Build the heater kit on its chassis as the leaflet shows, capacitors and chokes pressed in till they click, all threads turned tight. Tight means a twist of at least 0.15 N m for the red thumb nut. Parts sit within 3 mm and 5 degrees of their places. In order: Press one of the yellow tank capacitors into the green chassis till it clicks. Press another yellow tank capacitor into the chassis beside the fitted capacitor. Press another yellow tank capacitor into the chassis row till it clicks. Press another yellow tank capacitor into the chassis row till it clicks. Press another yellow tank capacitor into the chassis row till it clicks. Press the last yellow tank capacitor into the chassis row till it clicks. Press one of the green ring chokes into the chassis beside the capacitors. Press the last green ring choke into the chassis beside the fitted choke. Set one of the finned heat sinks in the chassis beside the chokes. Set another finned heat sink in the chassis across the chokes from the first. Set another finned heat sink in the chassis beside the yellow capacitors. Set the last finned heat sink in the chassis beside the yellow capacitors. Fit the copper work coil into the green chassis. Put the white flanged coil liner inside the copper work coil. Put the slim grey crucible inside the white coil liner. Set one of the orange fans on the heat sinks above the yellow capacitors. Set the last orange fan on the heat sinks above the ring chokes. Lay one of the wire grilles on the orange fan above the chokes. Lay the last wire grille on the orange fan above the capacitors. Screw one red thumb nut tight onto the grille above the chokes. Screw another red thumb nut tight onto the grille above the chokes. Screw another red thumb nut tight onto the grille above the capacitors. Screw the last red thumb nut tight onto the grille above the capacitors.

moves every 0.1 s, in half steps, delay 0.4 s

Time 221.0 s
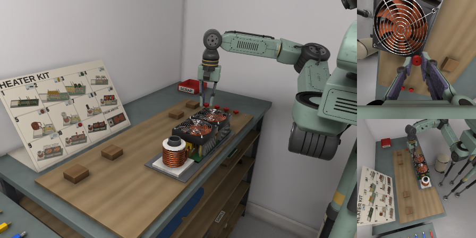C525 R533598500500600500411500545022e621550485

R500500500500532500500
hold
hold
R500500500500492500510
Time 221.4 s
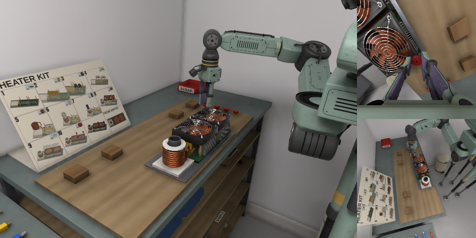C525 R533598499500600500467500594022e621547484

R501500502500480500508
R501500502500456500500
R500500500500432500500
R500502500500406500500e498532514
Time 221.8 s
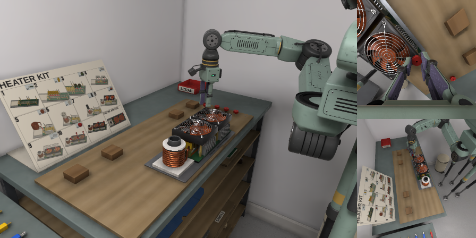C525 R533598499500600500468500595022e621547483

R500500500500386500500
R500500500500376500500e495542518
R500500500500372500500
R501502502502372499500e496514506
